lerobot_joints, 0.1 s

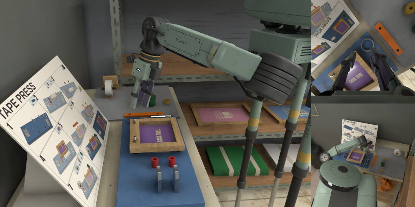R joints -54 109 69 119 74 89 -12, 659 -85 963, 24 -8 -97, -82 -55 -16, 40. Torso joints 584. Base. Camera 864 661 1311, -31 -86 -42, -94 34 0
{"j1.pos": -54.5, "j2.pos": 108.9, "j3.pos": 68.6, "j4.pos": 118.6, "j5.pos": 74.4, "j6.pos": 89.4, "j7.pos": -12.0, "grip.pos": 33, "t1.pos": 584.2, "forward.pos": 0.0, "left.pos": 0.0, "turn_left.pos": 0.0}

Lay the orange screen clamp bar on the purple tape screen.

{"j1.pos": -52.2, "j2.pos": 109.9, "j3.pos": 68.9, "j4.pos": 119.1, "j5.pos": 73.6, "j6.pos": 89.0, "j7.pos": -23.7, "grip.pos": 33, "t1.pos": 584.1, "forward.pos": 0.0, "left.pos": 0.1, "turn_left.pos": 0.0}
